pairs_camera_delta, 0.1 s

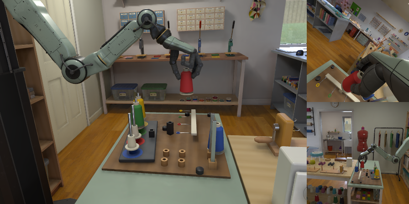R 133 -111 895, 14 94 31, 99 -12 -9, 37, tips 19 27 149, 31 83 150, 8 83 150, -13 51 68. Camera 1282, -4 -95 -31

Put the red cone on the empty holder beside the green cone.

position x=-45 y=+7 z=-30 rotation rx=+0.0 ry=-0.2 rz=+0.6 grip=-15 thumb thumb_x=+1 thumb_y=+12 thumb_z=-3 index index_x=-1 index_y=-7 index_z=-1 middle middle_x=+0 middle_y=-5 middle_z=-1 ring ring_x=+0 ring_y=-1 ring_z=+1
